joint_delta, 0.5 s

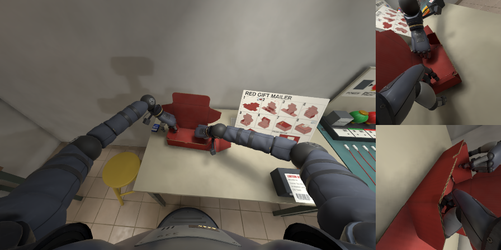R joints 54 33 -85 86 40 -37 -16, 580 -91 786, 44 -23 -87, 27 95 -12, 0, tips 20 33 107, 20 48 105, 6 46 63, -10 44 56, -22 42 50. L joints 56 24 -60 63 84 -75 -67, 578 115 843, 2 12 -99, 8 99 12, 28, tips 15 -18 124, 15 -79 125, 6 -45 70, -10 -41 60, -22 -40 55. Torso joints 735. Base. Head 0 50. Camera 121 1 1442, 65 0 -76, 0 -100 0

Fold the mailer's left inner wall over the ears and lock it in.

R489494492471505529487500t500525484i503486490m500498500r500499500l500500500 L522504459522461505579515t501511501i500489500m500501504r500500504l500500504 B500500500 E500500
